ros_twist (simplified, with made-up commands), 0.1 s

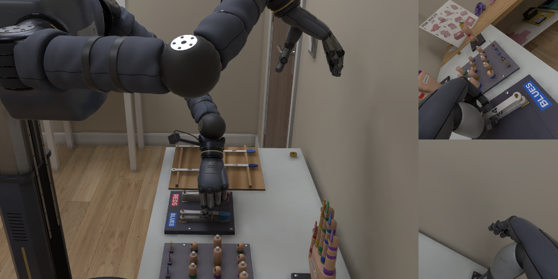R 608 -50 425, 0 0 -100, 100 0 0, 96, tips 15 -12 123, 21 106 124, 4 106 125, -13 107 122, -28 104 102. L 389 -53 36, 0 -9 -100, -6 99 -9, 2, tips 15 -34 124, 16 -59 125, 6 -44 72, -10 -40 64, -22 -39 58. Camera 449 -951 699, -5 89 -45, 100 6 0

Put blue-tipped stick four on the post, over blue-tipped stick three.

right_twist: {linear: {x: 0.000, y: 0.000, z: 0.000}, angular: {x: 0.00, y: 0.00, z: 0.00}}
right_gripper: {position: 0.096}
right_thumb: {thumb_x: 0.000, thumb_y: 0.000, thumb_z: 0.000}
right_index: {index_x: 0.000, index_y: 0.000, index_z: 0.000}
right_middle: {middle_x: 0.000, middle_y: 0.000, middle_z: 0.000}
right_ring: {ring_x: 0.000, ring_y: 0.000, ring_z: 0.000}
right_little: {little_x: 0.000, little_y: 0.000, little_z: 0.000}
left_twist: {linear: {x: 0.000, y: 0.000, z: 0.000}, angular: {x: 0.00, y: 0.00, z: 0.00}}
left_gripper: {position: 0.000}
left_thumb: {thumb_x: 0.000, thumb_y: 0.000, thumb_z: 0.000}
left_index: {index_x: 0.000, index_y: 0.000, index_z: 0.000}
left_middle: {middle_x: 0.000, middle_y: 0.000, middle_z: 0.000}
left_ring: {ring_x: 0.000, ring_y: 0.000, ring_z: 0.000}
left_little: {little_x: 0.000, little_y: 0.000, little_z: 0.000}
